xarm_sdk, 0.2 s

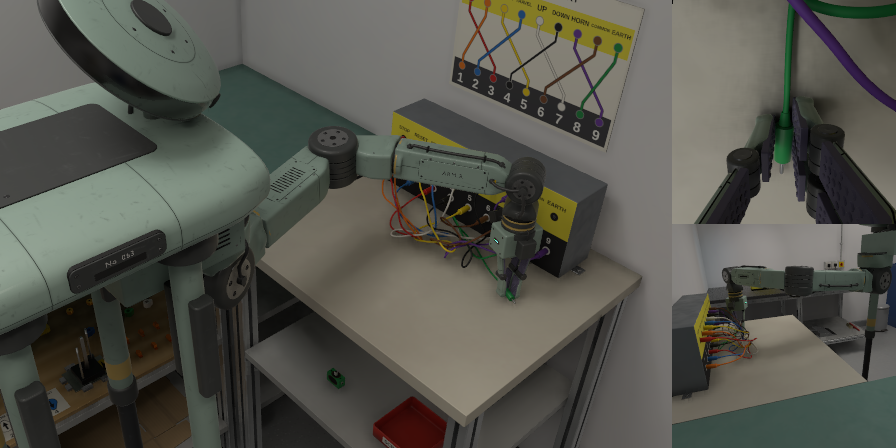R 773 -224 18, -1 -3 -100, 92 -39 0, 11. Base. Camera -312 -833 997, 57 58 -58, 73 -68 3
arm.set_servo_cartesian([773.5, -223.9, 18.1, 180.0, 2.0, 67.3])
arm.set_gripper_position(80)
base.move(0.0, 0.0, 0.0)

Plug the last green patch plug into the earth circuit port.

arm.set_servo_cartesian([773.0, -224.8, 33.1, 180.0, 2.0, 70.8])
arm.set_gripper_position(3)
base.move(-0.1, 0.0, 0.0)
